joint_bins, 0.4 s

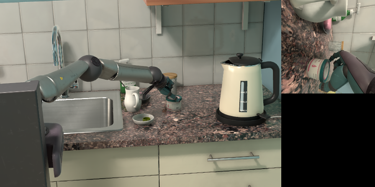R joints 36 87 -41 26 -91 -25 66, 685 -590 245, 15 -70 -69, 98 19 2, 52, tips 14 2 124, 15 91 125, 7 45 63, -10 43 56, -22 42 51. Torso joints 871. Camera -1260 -211 920, 94 -11 -31, -13 -99 -3

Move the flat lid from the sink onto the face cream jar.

128 128 128 128 128 128 128 175 129 120 128 128 137 128 128 127 133 128 127 133 128 127 132 128
